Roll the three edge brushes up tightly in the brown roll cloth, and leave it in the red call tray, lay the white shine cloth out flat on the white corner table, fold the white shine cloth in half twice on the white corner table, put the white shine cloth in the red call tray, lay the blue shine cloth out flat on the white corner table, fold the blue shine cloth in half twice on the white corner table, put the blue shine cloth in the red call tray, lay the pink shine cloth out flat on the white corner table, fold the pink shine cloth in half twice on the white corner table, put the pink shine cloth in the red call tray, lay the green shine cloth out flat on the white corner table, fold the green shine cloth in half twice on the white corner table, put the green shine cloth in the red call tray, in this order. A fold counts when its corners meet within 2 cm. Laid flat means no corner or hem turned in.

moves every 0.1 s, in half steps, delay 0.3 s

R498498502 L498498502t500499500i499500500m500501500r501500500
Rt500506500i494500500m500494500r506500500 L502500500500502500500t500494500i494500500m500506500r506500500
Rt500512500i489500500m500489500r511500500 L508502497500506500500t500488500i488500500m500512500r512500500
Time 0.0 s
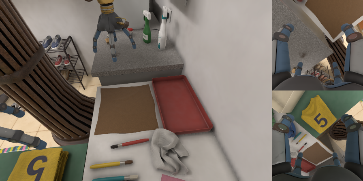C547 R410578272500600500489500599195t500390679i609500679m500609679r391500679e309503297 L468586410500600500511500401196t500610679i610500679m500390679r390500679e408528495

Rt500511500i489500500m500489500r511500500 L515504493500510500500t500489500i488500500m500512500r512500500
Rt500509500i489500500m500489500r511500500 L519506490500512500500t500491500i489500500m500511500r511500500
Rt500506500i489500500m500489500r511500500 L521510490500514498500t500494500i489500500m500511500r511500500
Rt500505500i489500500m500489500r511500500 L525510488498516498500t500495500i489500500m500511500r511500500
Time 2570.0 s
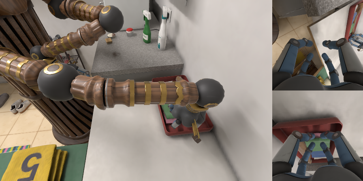C547 R549633325499596528429480567035t500473679i527500679m500527679r473500679e445556312 L420631379565574484568453556054t500537679i537500679m500464679r463500679e471546402

R494470500500502500500t500494500i505500500m500505500r495500500
R492470501500504500500t500489500i511500500m500511500r489500500e497482490
R488466497498508500500t500484500i516500500m500516500r484500500e490478481 Le506496506
R484462497498512500500
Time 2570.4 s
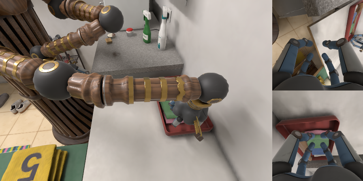C547 R549627325499596528429480567037t500471679i529500679m500528679r471500679e445553310 L420631379565574484568453556054t500537679i537500679m500464679r463500679e471546402

R480462498500516500500
R476470498500518500500
R476470498500518500500
R474476500498518502500
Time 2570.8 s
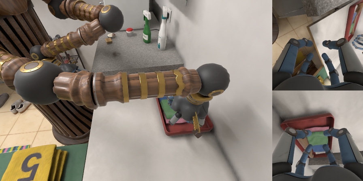C547 R546620324502596526435481574068t500456679i544500679m500543679r456500679e440548301 L420631379565574484568453556054t500537679i537500679m500464679r463500679e471546402

R472482500498516502500t500495500i505500500m500506500r495500500
R470486500500516500500t500489500i511500500m500511500r489500500
R466490499500516500500t500484500i516500500m500516500r484500500e475488466
R460492501500516502500t500483500i518500500m500518500r482500500
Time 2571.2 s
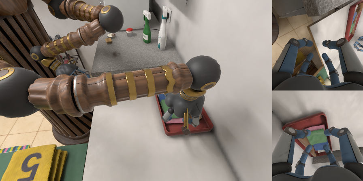C547 R541615323505597524446482582071t500455679i545500679m500545679r455500679e434545291 L420631379565574484568453556054t500537679i537500679m500464679r463500679e471546402

R456492502500518502500t500483500i518500500m500518500r482500500
R452492502498518500500t500486500i515500500m500515500r485500500
R450492502498518500500
R446494504500518502500i505500499e465486467
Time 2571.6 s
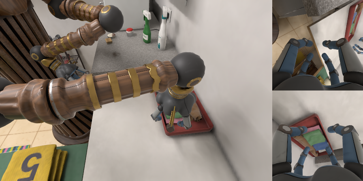C547 R533614323508597523458483589111t500434679i565500680m500565679r435500679e426541281 L420631379565574484568453556054t500537679i537500679m500464679r463500679e471546402

R446494504500518502500
R446494504498518502500
R446494504498516502500
R448494504500516502500e464484475
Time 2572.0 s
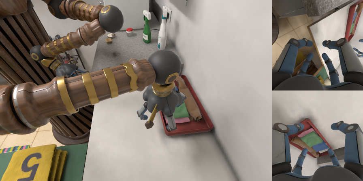C547 R522613323511597520471484594128t500426679i574500679m500574679r426500679e416537272 L420631379565574484568453556054t500537679i537500679m500464679r463500679e471546402

R450494502500514500500
R454496502500514502500
R458496503500512502500
R464496505498510502500
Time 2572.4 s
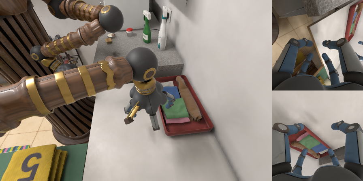C547 R510612323514598517484485597129t500426679i575500679m500574679r426500679e407533266 L420631379565574484568453556054t500537679i537500679m500464679r463500679e471546402

R470496504498508502500
R476498504500506502500
R484498501500504500500e494496496
R494498500500502500500
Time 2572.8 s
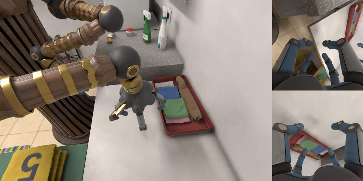C547 R503612323514598515492486599129t500426679i575500679m500574679r426500679e402531262 L420631379565574484568453556054t500537679i537500679m500464679r463500679e471546403

R498498502
hold
hold
hold
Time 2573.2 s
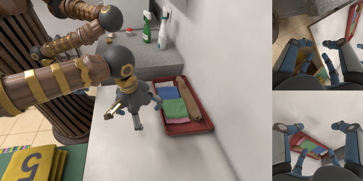C547 R501612323515598515494485599129t500426679i575500679m500574679r426500679e400530262 L420631379565574484568453556054t500537679i537500679m500464679r463500679e471546402

hold
hold
hold
hold
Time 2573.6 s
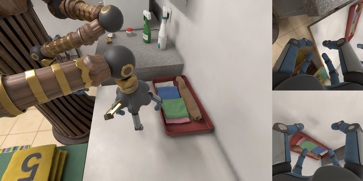C547 R501612323514598515494485599129t500426679i575500679m500574679r426500679e400530262 L420631379565574484568453556054t500537679i537500679m500464679r463500679e471546402

hold
hold
hold
hold
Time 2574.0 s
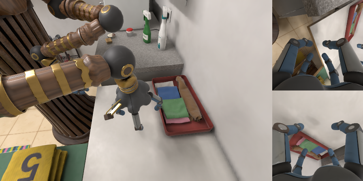C547 R501612323514598515494485599129t500426679i575500679m500574679r426500679e400530262 L420631379565574484568453556054t500537679i537500679m500464679r463500679e471546402

done
